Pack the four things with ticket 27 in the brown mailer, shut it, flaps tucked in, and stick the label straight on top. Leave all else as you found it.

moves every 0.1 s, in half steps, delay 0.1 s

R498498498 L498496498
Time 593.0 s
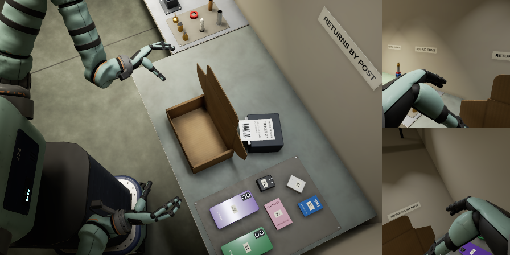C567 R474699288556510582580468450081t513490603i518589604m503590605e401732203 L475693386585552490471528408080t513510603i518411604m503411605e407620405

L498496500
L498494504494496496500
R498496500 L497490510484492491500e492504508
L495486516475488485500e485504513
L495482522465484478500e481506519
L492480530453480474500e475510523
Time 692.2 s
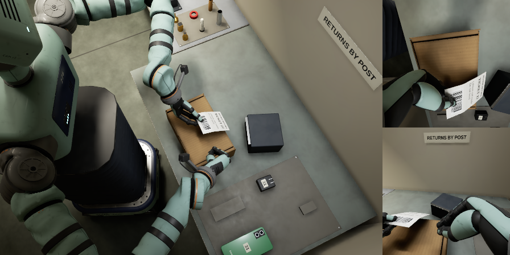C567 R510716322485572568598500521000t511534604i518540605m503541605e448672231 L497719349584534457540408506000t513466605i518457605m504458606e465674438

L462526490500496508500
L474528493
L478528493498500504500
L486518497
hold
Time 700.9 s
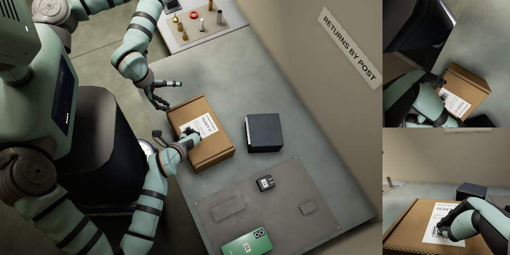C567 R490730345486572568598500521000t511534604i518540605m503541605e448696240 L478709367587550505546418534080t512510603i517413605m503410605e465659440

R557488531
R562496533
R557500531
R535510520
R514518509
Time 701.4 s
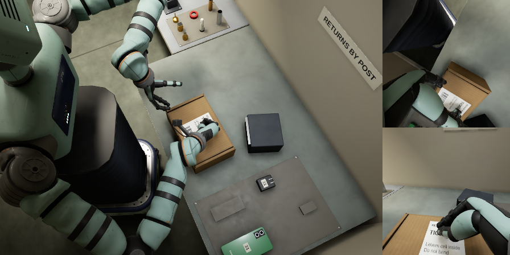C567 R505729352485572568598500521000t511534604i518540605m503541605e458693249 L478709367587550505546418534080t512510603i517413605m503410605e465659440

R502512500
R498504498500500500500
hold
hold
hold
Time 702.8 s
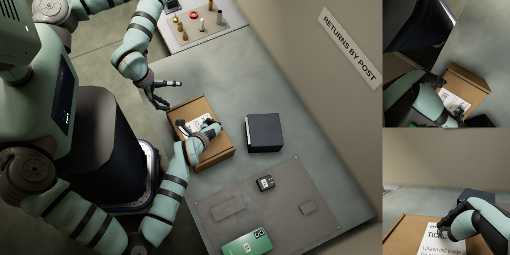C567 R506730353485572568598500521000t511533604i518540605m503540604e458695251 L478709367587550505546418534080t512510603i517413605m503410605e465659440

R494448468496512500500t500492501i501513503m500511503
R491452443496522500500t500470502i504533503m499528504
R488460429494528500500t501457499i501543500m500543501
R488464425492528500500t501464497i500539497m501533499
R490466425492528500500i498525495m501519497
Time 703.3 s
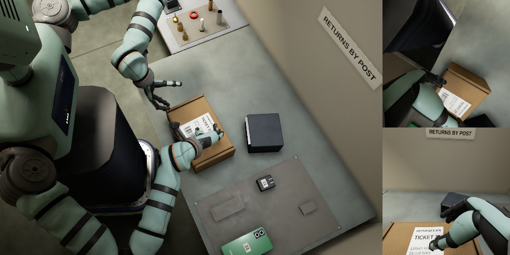C567 R505718339497575566600500504059t511501606i520572608m503575609e455688242 L478709367587550505545418534080t512510603i517413605m503410605e465659440

R490466425494530500500i498512496m500510497
R490468425494530502500i499505498
R489470431494528502500
R492480458494516500500t501500500m500501500
Rt501501500i499500500
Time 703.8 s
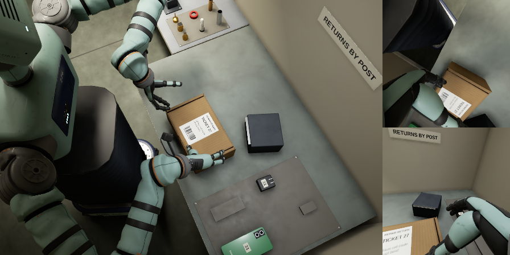C567 R503710320514578561597500477081t512488603i518590604m503590605e446679230 L478709367587550505546418534080t512510603i517413605m503410605e465659440

hold
hold
hold
hold
R498496500500502500500
hold
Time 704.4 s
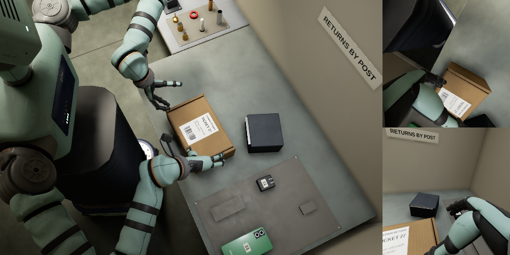C567 R503710319514579560597500477081t513490603i517589604m503590605e445678230 L478709367587550505546418534080t512510603i517413605m503410605e465659440

R498498502
hold
hold
hold
hold
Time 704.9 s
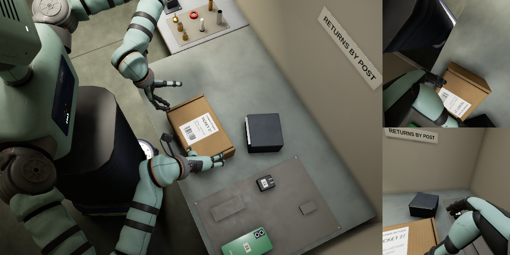C567 R503710319515579560597500476081t513490603i517589604m503590605e445678230 L478709367587550505546418534080t512510603i517413605m503410605e465659440

hold
hold
hold
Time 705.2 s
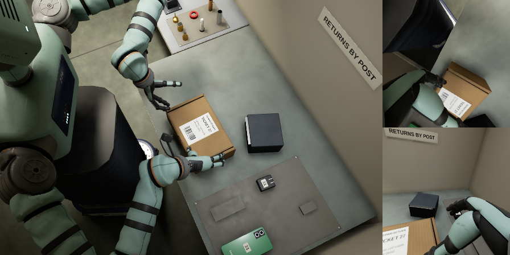C567 R503710319515579560597500476081t513490603i517589604m503590605e445678230 L478709367587550505546418534080t512510603i517413605m503410605e465659440

hold
hold
hold
hold
hold
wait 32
done
